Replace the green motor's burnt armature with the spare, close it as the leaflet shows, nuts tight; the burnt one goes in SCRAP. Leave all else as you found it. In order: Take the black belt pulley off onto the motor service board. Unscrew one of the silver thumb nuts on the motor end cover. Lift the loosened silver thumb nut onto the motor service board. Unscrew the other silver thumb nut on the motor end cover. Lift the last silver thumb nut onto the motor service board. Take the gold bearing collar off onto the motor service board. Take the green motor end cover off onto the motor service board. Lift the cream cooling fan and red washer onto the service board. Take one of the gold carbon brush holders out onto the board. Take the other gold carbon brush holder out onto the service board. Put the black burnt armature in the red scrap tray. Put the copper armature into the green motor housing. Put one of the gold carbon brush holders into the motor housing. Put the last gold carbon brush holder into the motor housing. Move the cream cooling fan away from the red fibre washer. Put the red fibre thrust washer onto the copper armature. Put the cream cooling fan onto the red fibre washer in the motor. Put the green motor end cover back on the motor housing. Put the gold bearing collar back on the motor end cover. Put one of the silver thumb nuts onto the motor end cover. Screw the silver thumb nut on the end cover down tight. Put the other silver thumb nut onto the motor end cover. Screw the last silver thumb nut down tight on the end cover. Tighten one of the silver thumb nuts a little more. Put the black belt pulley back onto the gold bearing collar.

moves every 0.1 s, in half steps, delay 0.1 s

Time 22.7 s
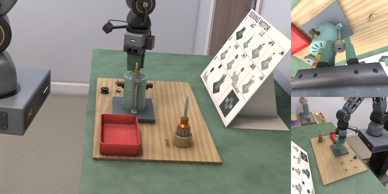C523 R506619589500600500520500598025e442518567

hold
R498500501500500500500
hold
hold
hold
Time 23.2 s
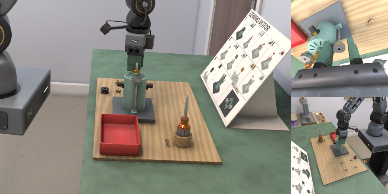C523 R506619589500600500514500599035e442518568

hold
hold
hold
R500500500501550502500
R500500500501600502500
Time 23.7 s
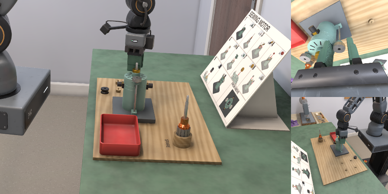C523 R506619589500600500518500598033e442518567

R502500499500620500500
R500498500500620500500
R500498500500622500500
R500500500500622500500
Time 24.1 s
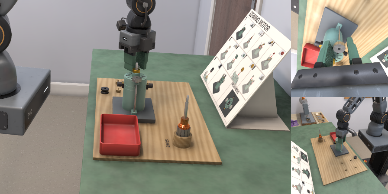C523 R506619589500600501581500559033e442518567

R500500500500622500500
R500500500500622500500
R500500500500620500500
R500500500501620502500
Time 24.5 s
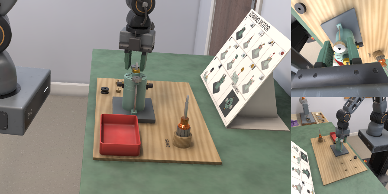C523 R506619589500600501596500473033e441518567

R500500500501622502500
R500500500500622500500
R500500500500620500500
R500500500500620500500
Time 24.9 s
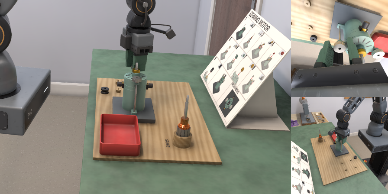C523 R506619589500600501539501408033e442518567

R499500498500620500500
R500500500500622500500
R500500500500620500500
R500500500501620502500
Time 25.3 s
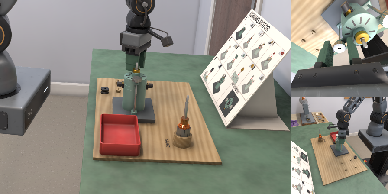C523 R506619589500600500443500418033e442518568

R500500500501620502500
R500500500500622500500
R500500500500622500500
R500500500500622500500
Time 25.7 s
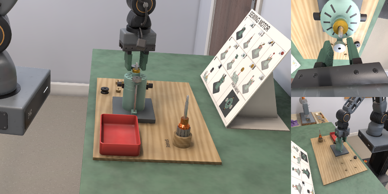C523 R506619589499600501402499482033e442518567

R502500499500622500500
R500500500500612500487
R500500500500572500500
R500500500500518500500
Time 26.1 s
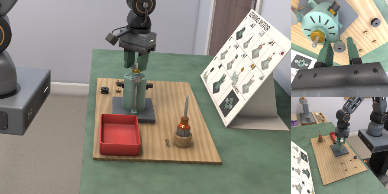C523 R506619589499600501423499564033e442518567

R500500500500454500500
R500500500500406500500
R500500500500382500500
R500500500500378500500
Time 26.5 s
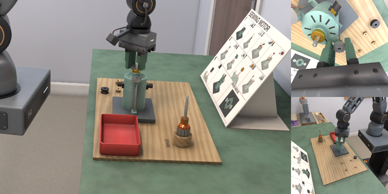C523 R506619589499600501411499545025e442518567

R500500500500378500500
R500500500500378500500
R500500500500380500500
R500500500500380500500
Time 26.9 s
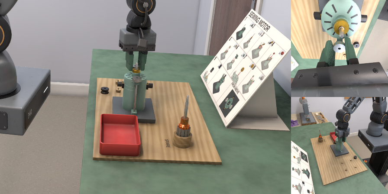C523 R506619589499600500409499458025e442518567

R500500500502378499500
R500500500502378499500
R500500500500378500500
R500500500500380500500
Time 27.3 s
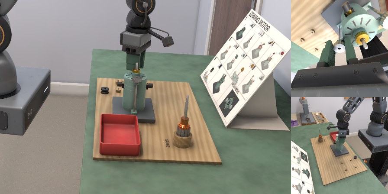C523 R506619589500600501487501401025e442518567

R500500500500380500500
R501500502500378500500
R501500502500378500500
R501500502500378500500
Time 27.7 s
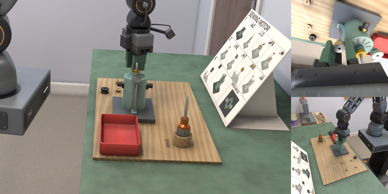C523 R506619589499600500561501421025e442518567

R501500502500380500500
R501500502500378500500
R501500502500380500500
R501500502500380500500
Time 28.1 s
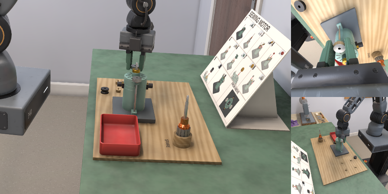C523 R506619589499600500600500509025e442518567

R498500501500378500500
R498500501500376500500
R498500501500378500500
R498500501500388500510
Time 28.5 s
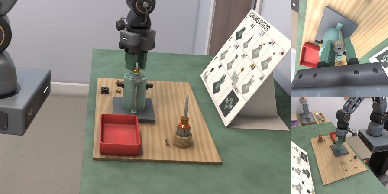C523 R506619589500600500555500584025e442518567

R498500501500428500508
R498500501500480500500
R498500501500544500500
R498500501500594500500
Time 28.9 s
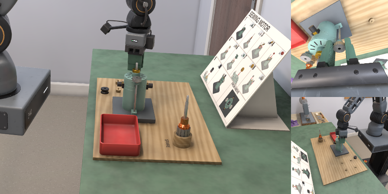C523 R506619589500600500520500598030e442518568

R500498500500618500500
R502500499500622500500
R500500500500622500500
R500500500500622500500
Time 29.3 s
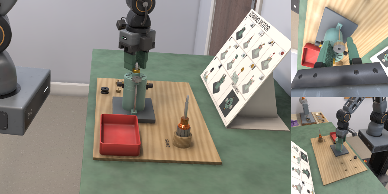C523 R506619589500600500581500559033e442518568

R500500500500620500500
R500500500500620500500
R500500500500620500500
R500500500500622500500
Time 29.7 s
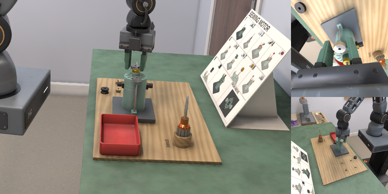C523 R506619589500600500593500463033e442518568

R500500500500622500500
R500500500500622500500
R500500500502620499500
R500500500502620499500
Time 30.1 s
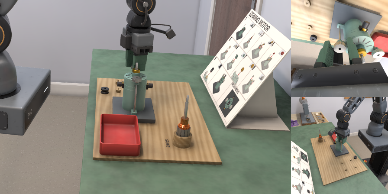C523 R506619589499600500539500408033e442518568

R499500498500622500500
R500500500500622500500
R500500500500620500500
R500500500501622502500
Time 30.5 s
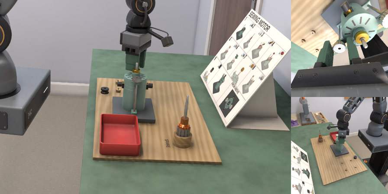C523 R506619589500600500443500418033e441518567

R500500500501622502500
R502500499500622500500
R500500500500620500500
R500500500500622500500
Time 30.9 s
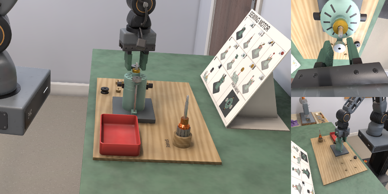C523 R506619589499600501402500482033e442518567

R500498500500622500500
R500498500500612500487
R500500500500572500500
R500500500500528500500
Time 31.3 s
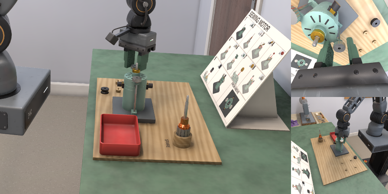C523 R506619589500600501423499564033e442518567

hold
hold
hold
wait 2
R499500498500450500500
